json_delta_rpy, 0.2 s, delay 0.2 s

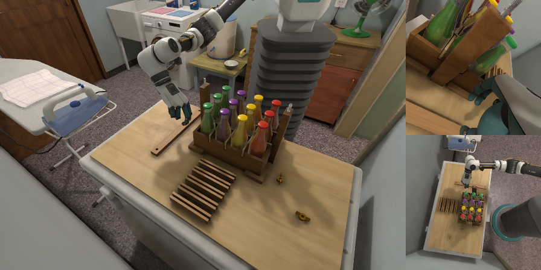R 473 -492 955, 5 -6 -100, 59 81 -2, 43, tips 15 18 124, 24 76 126, 6 76 125, -10 40 66, -21 38 59. Base. Camera 1036 -347 1425, -71 -8 -70, -8 100 -3

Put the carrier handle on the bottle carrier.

{"arm": {"position": {"x": -4.5, "y": -0.8, "z": -10.0}, "rotation": {"roll": 0.9, "pitch": 0.4, "yaw": 1.0}, "grip": 0.46}}
